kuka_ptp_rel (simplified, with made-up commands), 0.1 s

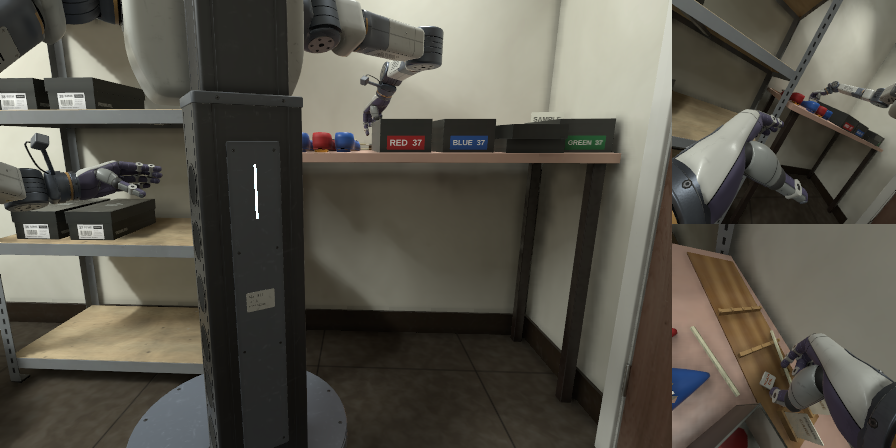R joints 69 86 -70 68 101 -53 -20, 516 -671 887, 0 0 -100, 100 -4 0, 21, tips 15 22 124, 15 72 125, 7 44 74, -10 40 66, -21 39 59. L joints -37 37 -4 115 131 -57 -46, 237 123 764, -30 -93 -23, -87 36 -34, 96, tips 15 12 123, 21 -106 124, 4 -106 125, -13 -107 122, -28 -104 102. Torso joints 602. Base. Camera -727 171 854, 85 -47 -21, -49 -87 0

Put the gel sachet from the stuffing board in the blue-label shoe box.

R: PTP_REL {A1 -0.72, A2 -0.12, A3 -0.38, A4 -0.12, A5 0.52, A6 1.03, A7 -0.30}
